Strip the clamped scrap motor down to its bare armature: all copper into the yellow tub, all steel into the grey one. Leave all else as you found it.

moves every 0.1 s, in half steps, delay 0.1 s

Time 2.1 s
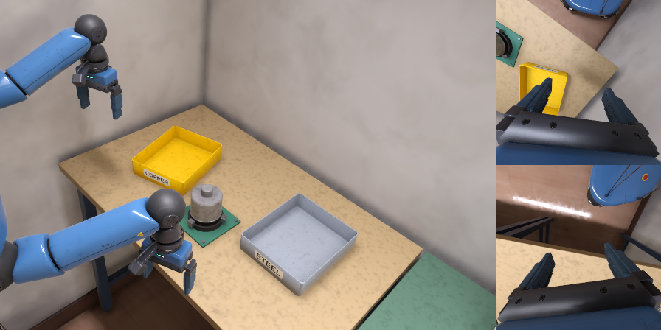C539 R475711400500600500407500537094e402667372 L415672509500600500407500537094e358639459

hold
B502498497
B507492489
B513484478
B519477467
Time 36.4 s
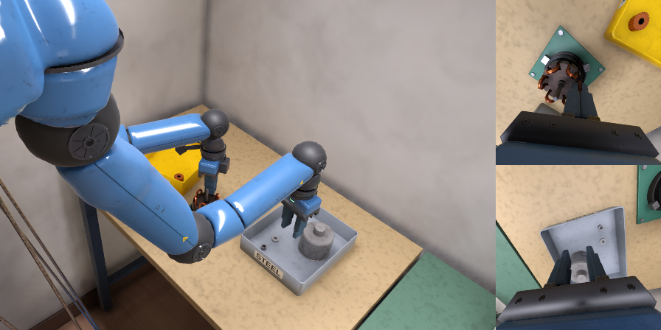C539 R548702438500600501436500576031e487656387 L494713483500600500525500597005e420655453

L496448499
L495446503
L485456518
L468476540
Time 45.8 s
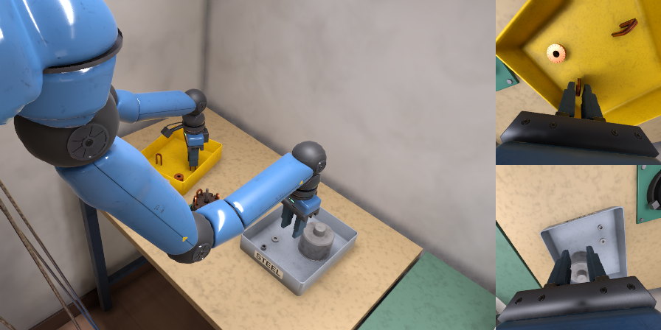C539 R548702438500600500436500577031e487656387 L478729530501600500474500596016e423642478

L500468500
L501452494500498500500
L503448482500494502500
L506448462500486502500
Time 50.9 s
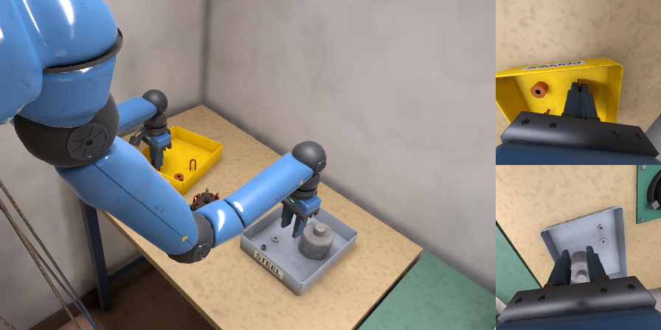C539 R548702438500600500436500577031e487656387 L449729524500600500428500570005e399660462

hold
L500498500500500500511
hold
hold
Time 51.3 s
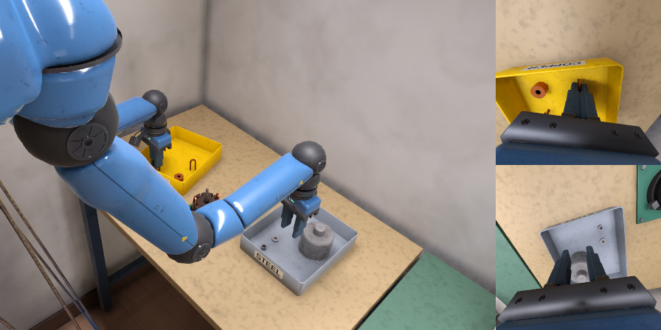C539 R548702438500600500436500577031e487656387 L449729524500600500428500570005e399660462

hold
hold
hold
L500496500
L500476500
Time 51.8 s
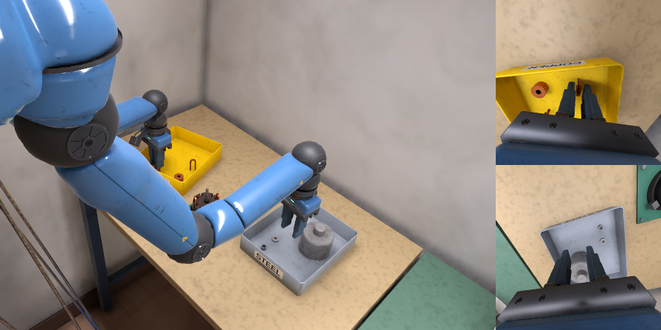C539 R548702438500600500436500577031e487656387 L449729524500600500428500570016e399660462

L500454498
L510442487
L522438475
L536436459
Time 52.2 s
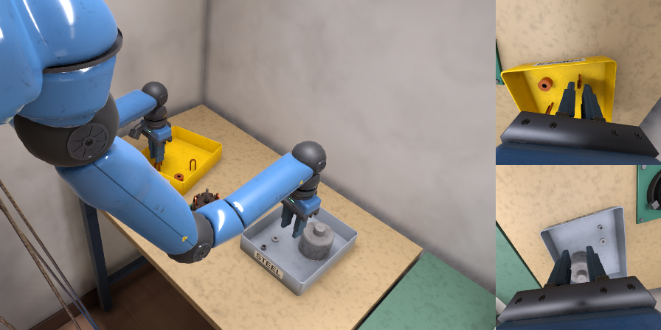C539 R548702438500600500436500577031e487656387 L451719522500600500429500570016e399661460

L551434443500500498500
L558436434
L561442432500500498500
L565448431501500496500
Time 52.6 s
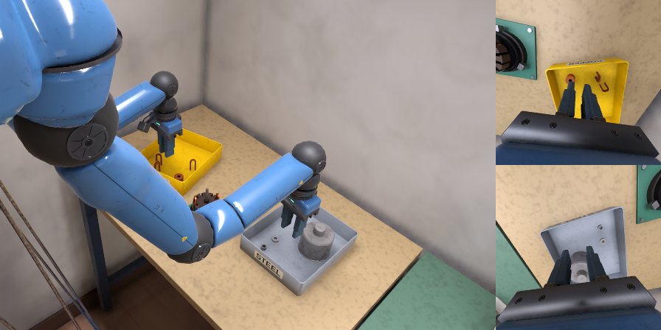C539 R548702438500600500436500577031e487656387 L462704509501600501428500570016e403661456

L567454427501500496500
L568460425501500496500
L568466423501500496500
L570476421
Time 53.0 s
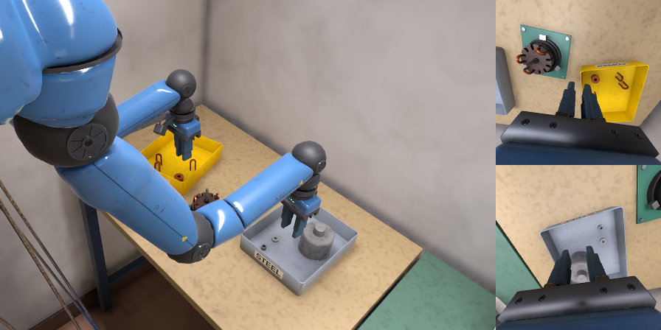C539 R548702438500600500436500577031e487656387 L477695493504600502428501570016e410659453

L570488421
L565508427498500500500
L558530434496500501500
L544558450495500503500
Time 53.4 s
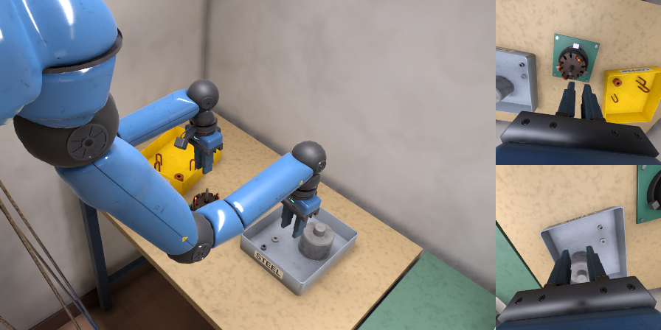C539 R548702438500600500436500577031e487656387 L492694476504600502428501570016e418656449

L527576466497500506500
L513576484
L503566496500500502500
L498552500
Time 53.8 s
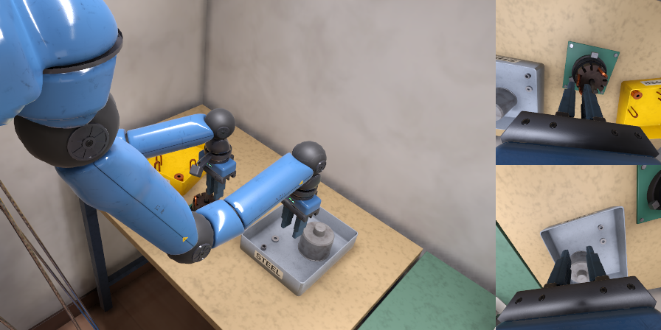C539 R548702438500600500436500577031e487656387 L498710469500600500428500570016e421655447

L500538500
L498520500
hold
hold
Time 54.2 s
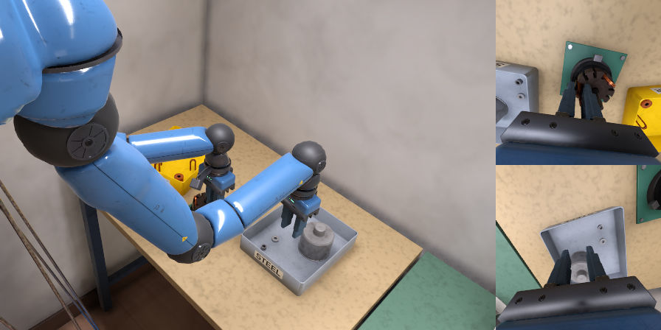C539 R548702438500600500436500577031e487656387 L498717469500600500428500570016e421655447

hold
L500500500
L500500500500500500484
hold
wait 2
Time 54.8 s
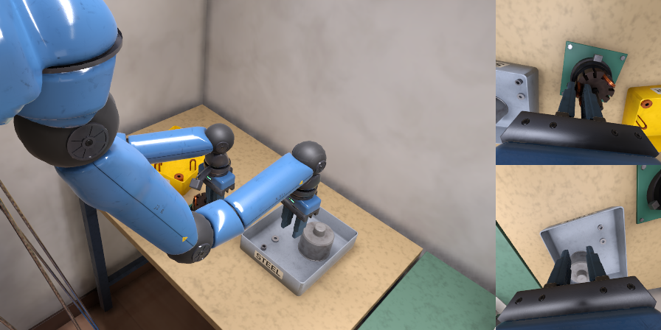C539 R548702438500600500436500577031e487656387 L498717469500600500428500570006e421655447

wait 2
L500494500
L500482500
L500462500500500500500
L498446500
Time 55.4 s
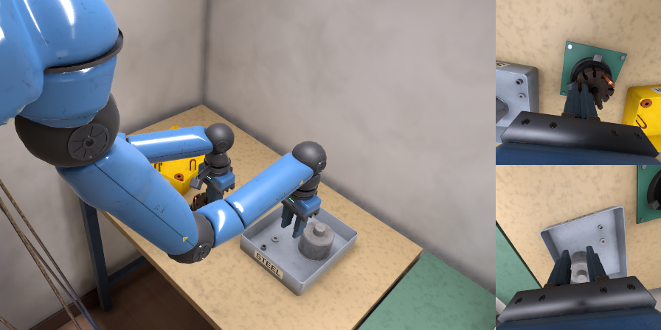C539 R548702438500600500436500577031e487656387 L498714469500600500428500570005e421655447

L497436504
L495432509500498500500
L484440524498494500500
L469460546498490500500
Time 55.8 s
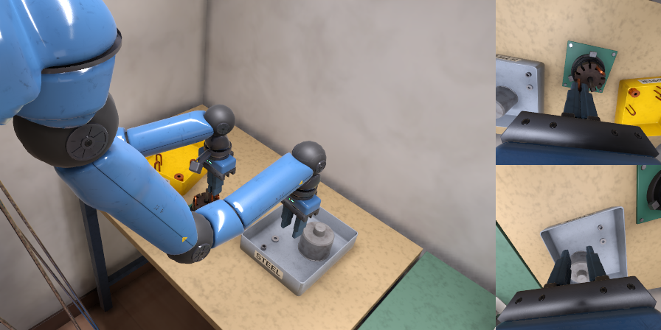C539 R548702438500600501436500577031e487656387 L497700471501600500428500569005e421655449

L454482566500486502500
L446502581500482502500
L443516587500480500500
L441526588502478500500
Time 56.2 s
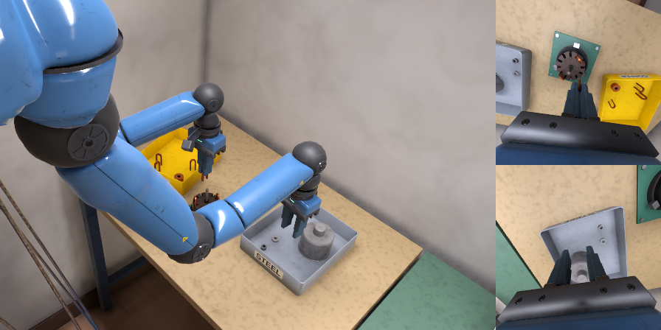C539 R548702438500600501436500577031e487656387 L488697484500600499421501561005e417656453

L443534585502478500500
L445538583502478500500
L446542581502478500500
L446548579500478500500
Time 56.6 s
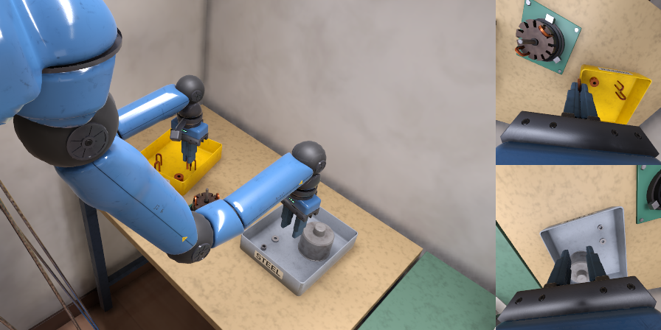C539 R548702438500600501436500577031e487656387 L474705505500600500411500545005e409658460

L448552577500480500500
L448554577502480500500
L454558568502482500500
L464560555502486500500
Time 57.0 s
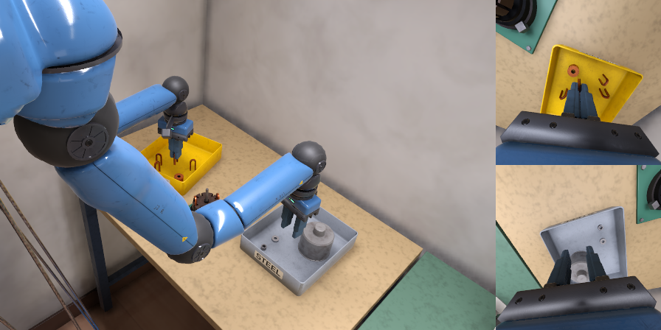C539 R548702438500600501436500577031e487656387 L462717523500600500405500530005e406657466

L477554535502492500500
L492542515
L500524502
L500508498500500500500
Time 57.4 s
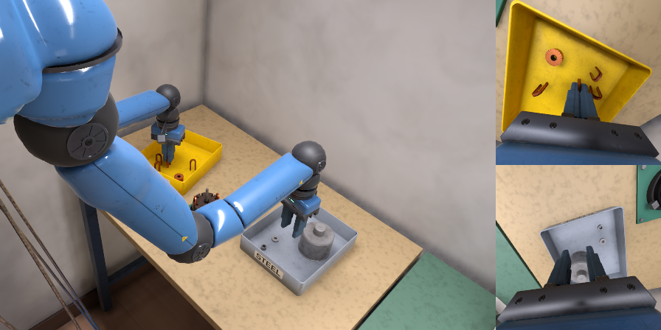C539 R548702438500600500436500577031e487656387 L458729529500600500403500525005e407655469

hold
hold
L500500498500500500511
hold
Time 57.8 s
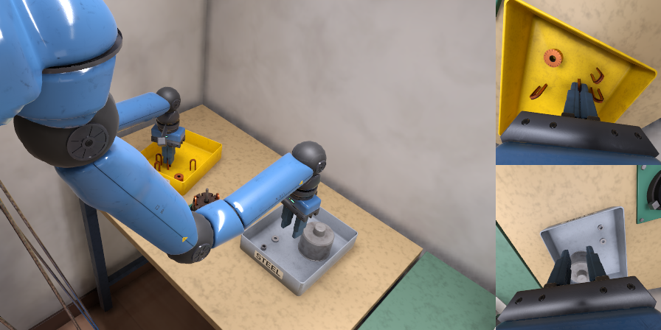C539 R548702438500600500436500577031e487656387 L458729529500600500403500525005e407655470

hold
L500498500
L500494500
L500476500
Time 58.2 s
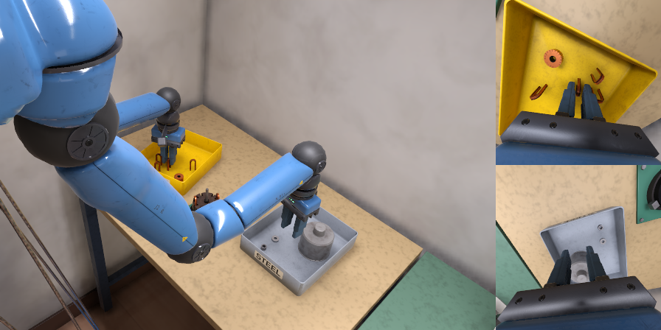C539 R548702438500600500436500577031e487656387 L458729529500600500403500525016e407655469

L501458496
L507448483500494500500
L517446464500488500500
L529450438500484500500
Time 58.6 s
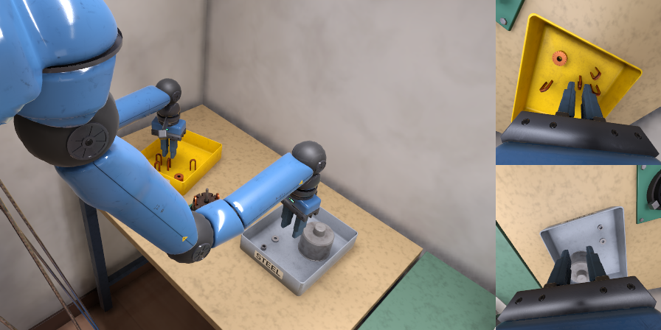C539 R548702438500600500436500577031e487656387 L460718525500600500402500521016e406657466

L539456417500480500500
L542462409500476500500
L544468405498472500500
L544476403498472500500
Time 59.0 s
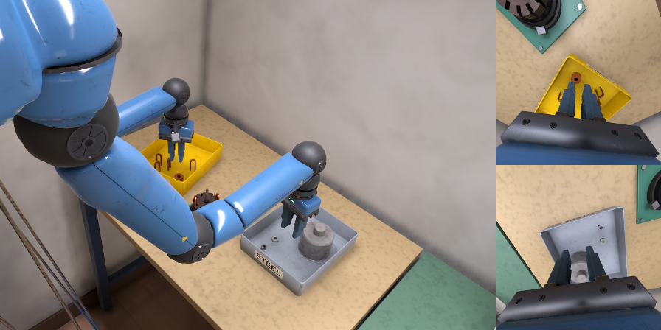C539 R548702438500600500436500577031e487656387 L469709505500600500400500503016e406660457

L546480404500472500500
L544486403500472500500
L544492403498474500500
L541504411498480500500
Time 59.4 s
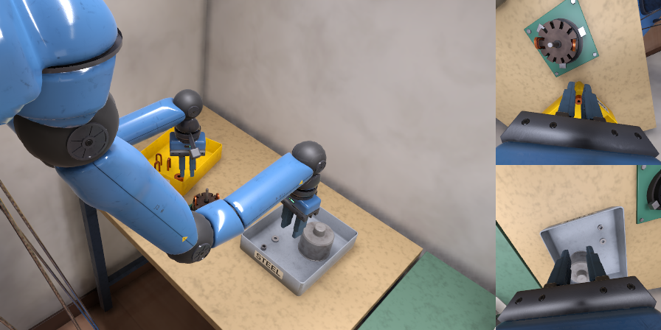C539 R548702438500600500436500577031e487656387 L478706486500600501401500484016e407661451

L535514426498484500500
L521528455498490500500
L509540481500496500500
L501540496
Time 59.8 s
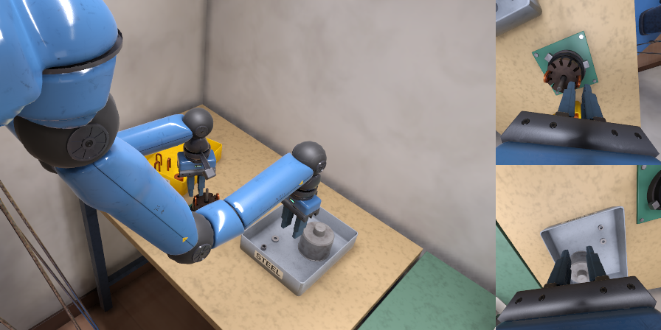C539 R548702437500600501436500577031e487656387 L485712473500600501403500474016e409661446

L500534500
L500520500
hold
hold
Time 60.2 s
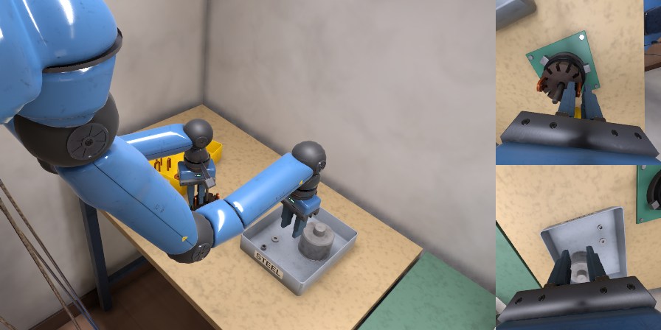C539 R548702438500600500436500577031e487656387 L484717473500600500403500474016e409661446

hold
L500498500500498500484
hold
hold
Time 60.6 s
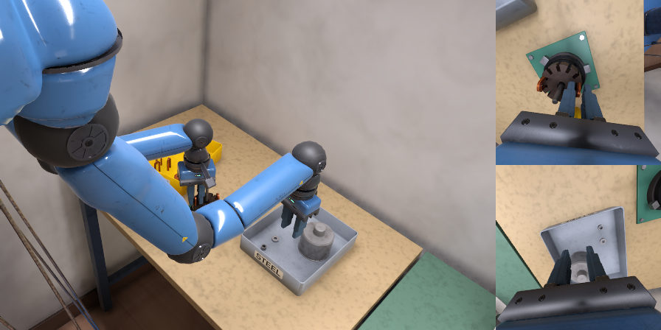C539 R548702438500600500436500577031e487656387 L485717473500600500404500473012e409661446

hold
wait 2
L500494500
L500484500498500498500
L500466500
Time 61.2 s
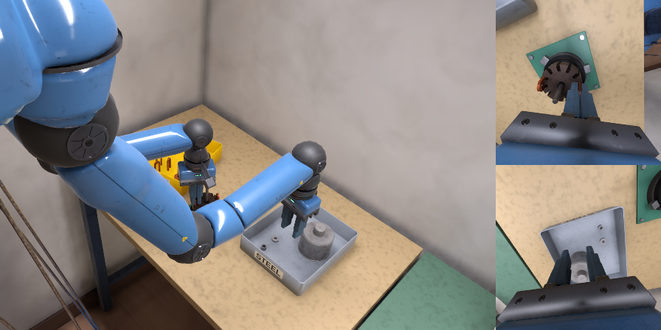C539 R548702438500600500436500577031e487656387 L485717473500600500404500473005e409661446

L498452500
L498446500
L499446504
L495458521
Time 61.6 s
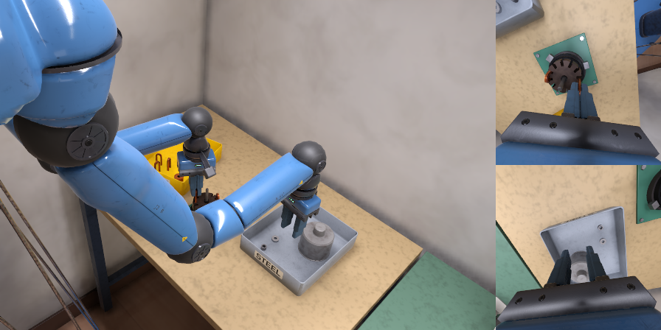C539 R547702438500600501436500577031e487656387 L484707473501600500404501473005e409661447

L485476546
L478496569
L471512585
L468524592
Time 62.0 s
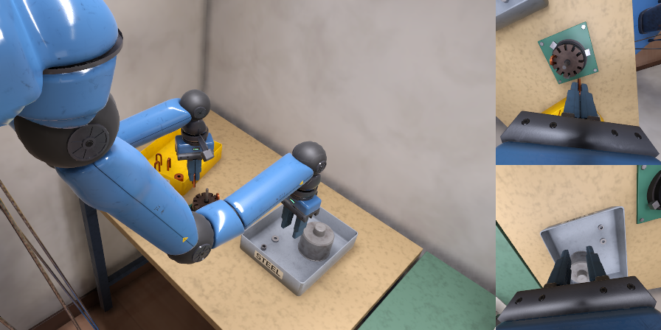C539 R548702438500600501436500577031e487656387 L482701482501600499404501473005e410660450

L470532593502500500500
L471538589
L471542587
L473546585
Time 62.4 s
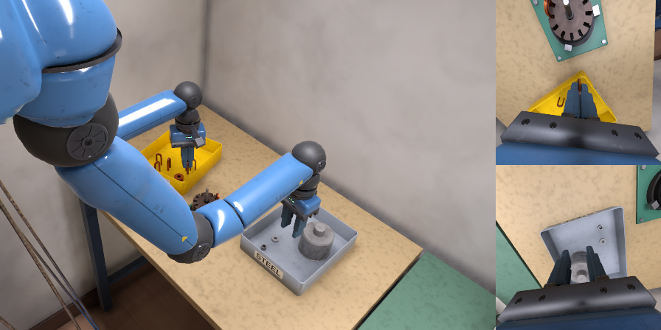C539 R548702438500600501436500577031e487656387 L474710505500600499404500473005e409658460

L474552583
L477554573
L482556554
L489552533
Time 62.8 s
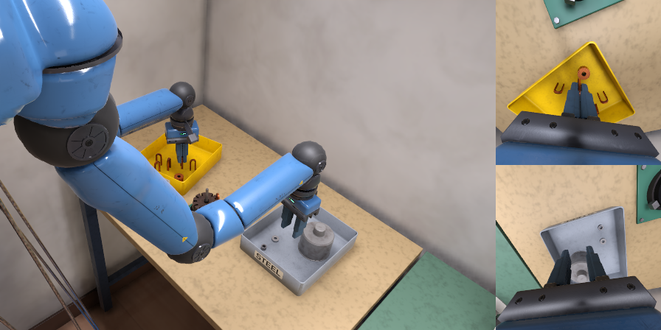C539 R548702438500600501436500577031e487656387 L469722522500600499404500473005e411654468

L496540514
L500524502
hold
hold
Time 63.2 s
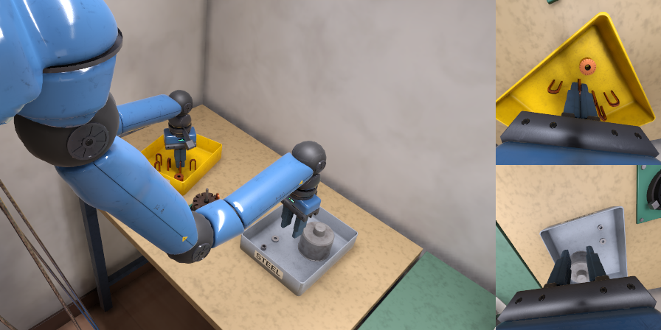C539 R548702438500600500436500577031e487656387 L468729525500600500404500473005e412653470

hold
hold
L500500498500500500511
hold
hold
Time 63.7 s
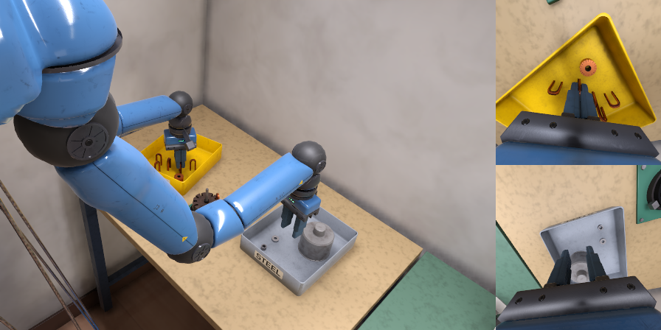C539 R548702438500600500436500577031e487656387 L468729525500600500404500473005e412653470

hold
hold
hold
L498486500
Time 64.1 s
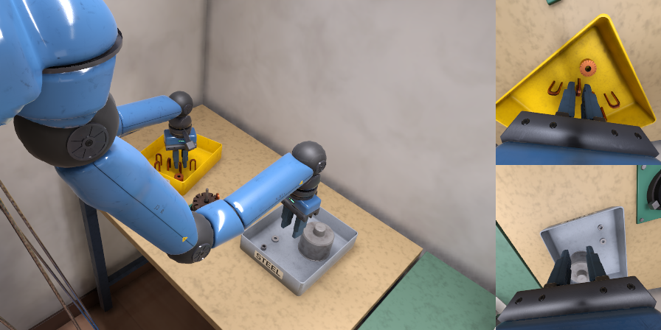C539 R548702438500600500436500577031e487656387 L468729525500600500404500473016e412653470

L500464500
L505444493
L515434478
L528436458
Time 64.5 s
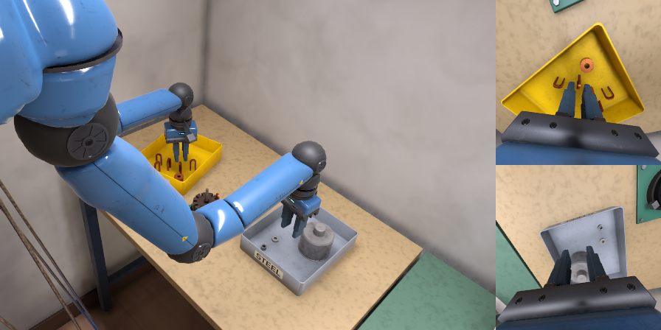C539 R548702438500600500436500577031e487656387 L469720524501600500404501473016e411654469

L542440435
L550446422
L554454419
L557464415
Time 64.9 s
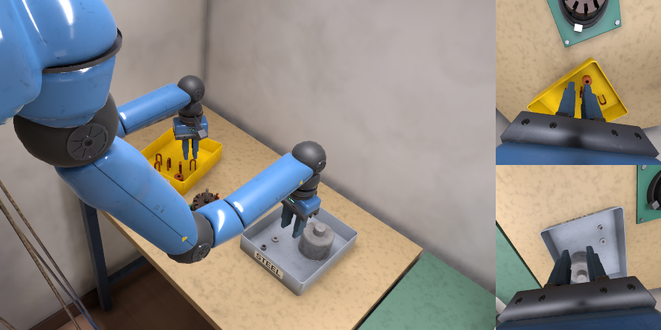C539 R548702438500600500436500577031e487656387 L480706507501600501404501473016e414655461

L557470413
L557480413
L559492412
L554508419
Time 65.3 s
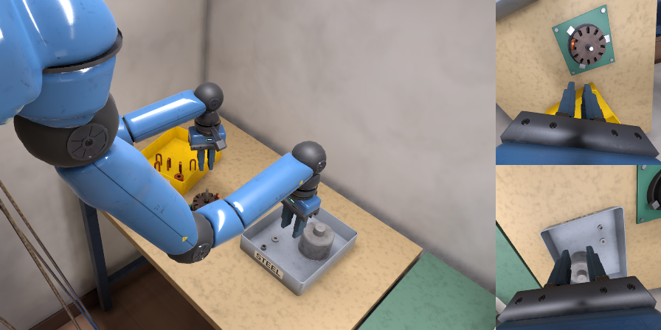C539 R548702438500600500436500577031e487656387 L493702487500600500404500473016e420654455

L544526434
L529542456
L513550480
L503550494
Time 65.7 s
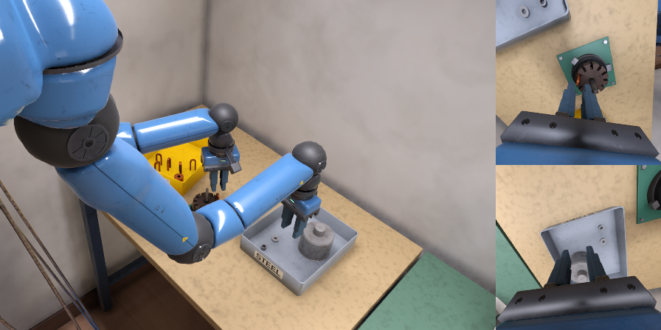C539 R548702437500600501436500577031e487656387 L500710477500600500404500473016e424653451

L500542498
L500528500
hold
hold
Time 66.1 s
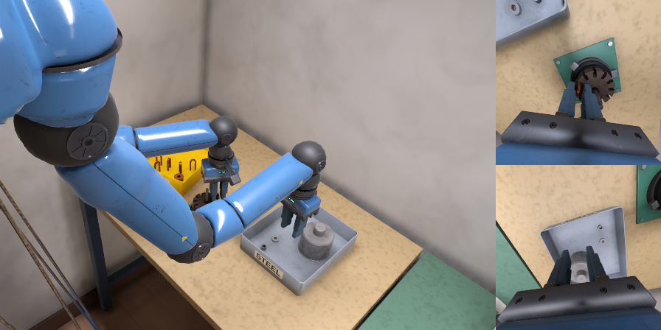C539 R548702438500600500436500577031e487656387 L500717477500600500404500473016e424652451

hold
hold
L498500500500500500484
hold
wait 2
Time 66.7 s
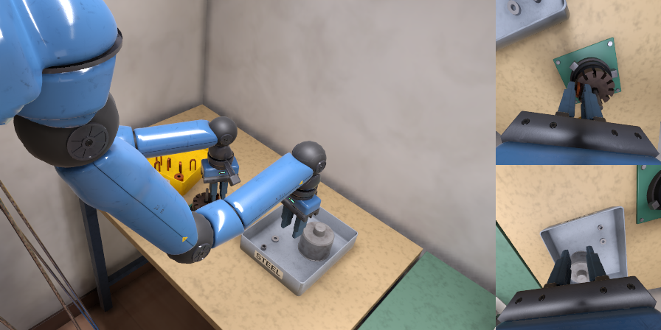C539 R548702438500600500436500577031e487656387 L500717477500600500404500473016e424653451

hold
hold
L500494500
L500482500
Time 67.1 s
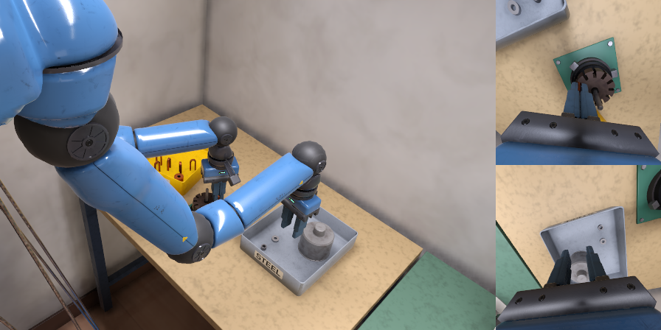C539 R548702438500600500436500577031e487656387 L500717477500600500404500473005e424653451

L500464500
L498448500
L496444501
L493444505
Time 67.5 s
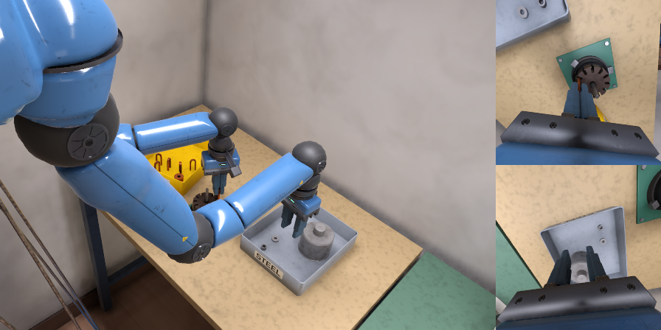C539 R548702438500600501436500577031e487656387 L500707477501600500404501473005e424653451

L481460519
L462480539
L443500556
L432516567
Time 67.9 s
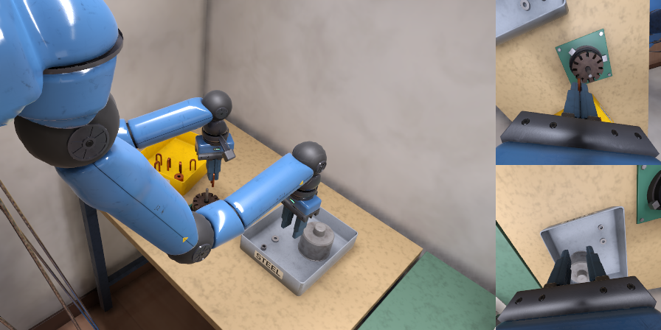C539 R548702438500600501436500577031e487656387 L492702485501600500404501473005e419655453

L427524572
L429530572
L431536569
L434542567
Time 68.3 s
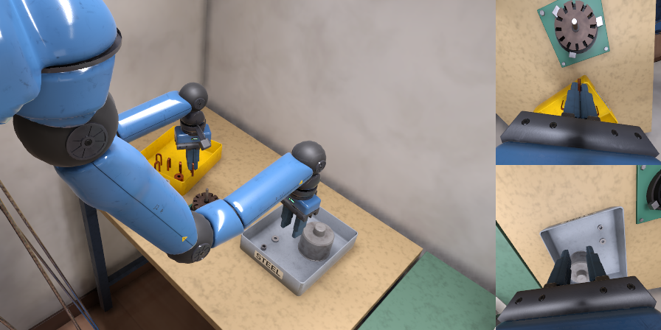C539 R547702438500600501436500577031e487656387 L476708501501600500404501473005e410658457

L434546565
L436550565
L441556556
L455556544
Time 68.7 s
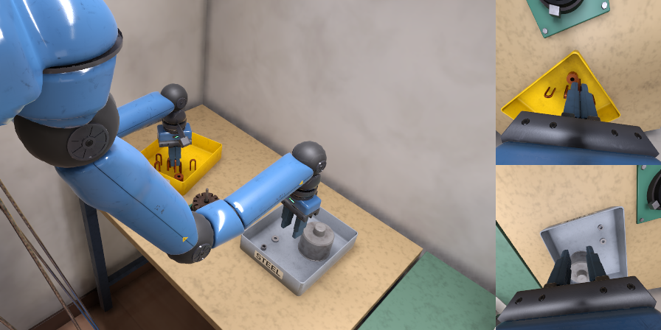C539 R548702438500600501436500577031e487656387 L463718514500600500404500473005e405660459

L472550528
L488538512
L500524502
L502510498
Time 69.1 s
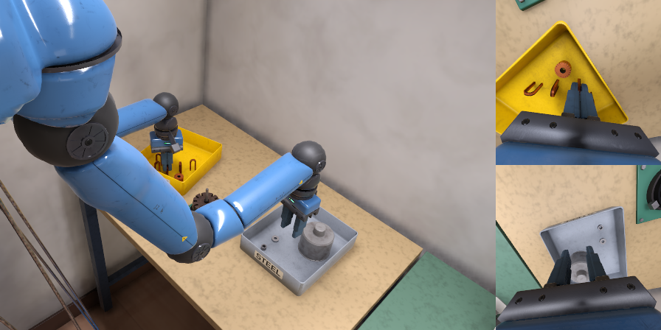C539 R548702438500600500436500577031e487656387 L458729519500600500404500473005e403659462

hold
hold
hold
L500498500500500500517
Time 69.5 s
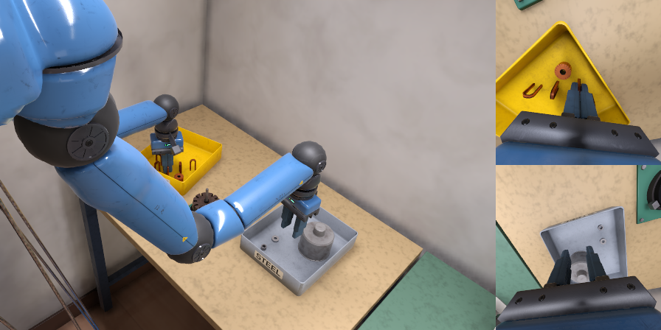C539 R548702438500600500436500577031e487656387 L458729519500600500404500473005e403659462

hold
hold
hold
hold
